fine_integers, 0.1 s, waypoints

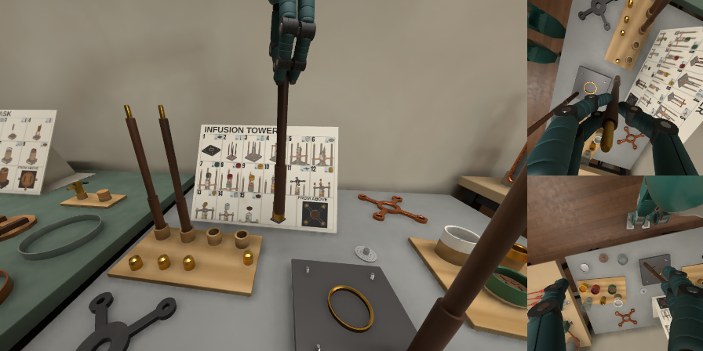R 250 -303 1164, 0 -1 -100, 0 100 -1, 126, tips 0 -75 146, 12 74 147, -12 74 147. L 486 73 1112, -2 0 -100, 88 47 -2, 2, tips 0 11 144, 12 -12 147, -12 -4 144. Base. Head 15 23. Camera 198 25 1074, 89 24 -39, 27 -96 0
24988,-30266,116414,-3,-31403,98,12610,0,-7492,14557,1152,7368,14672,-1151,7368,14672,48635,7321,111162,-16041,-26782,184,179,0,1062,14395,1151,-1218,14654,-1152,-436,14409,0,0,0,2691,4006

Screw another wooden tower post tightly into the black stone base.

24911,-30220,116447,1,-31460,42,12610,0,-7487,14560,1151,7360,14675,-1152,7360,14675,48173,4159,110835,-13652,-28109,316,0,0,-507,13618,1151,674,13762,-1151,77,14142,39,28,-7,2678,4006
